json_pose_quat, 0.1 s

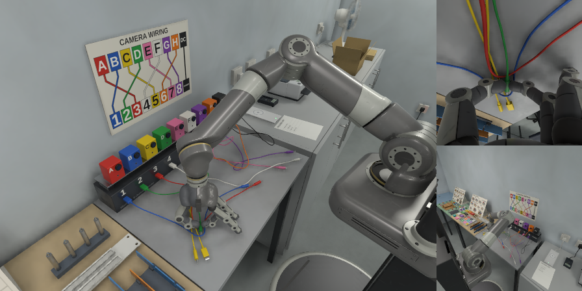R 404 428 863, -13 6 -99, -61 -79 3, 3, tips 0 -18 158, 30 111 168, 0 9 160, -30 112 167. Base. Camera 1 725 1558, 59 -54 -60, -67 -75 1
{"arm": {"position": [0.404, 0.428, 0.863], "rotation": [0.006, -0.944, 0.323, 0.071], "gripper": 0.003, "thumb": [0.000, -0.018, 0.158], "index": [0.030, 0.111, 0.168], "middle": [0.000, 0.009, 0.160], "ring": [-0.030, 0.112, 0.167]}, "base": [0.000, 0.000, 0.000]}

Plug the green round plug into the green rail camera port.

{"arm": {"position": [0.411, 0.424, 0.871], "gripper": 0.000, "thumb": [0.000, -0.010, 0.155], "index": [0.030, 0.113, 0.167], "middle": [0.000, -0.002, 0.154], "ring": [-0.030, 0.104, 0.172]}}
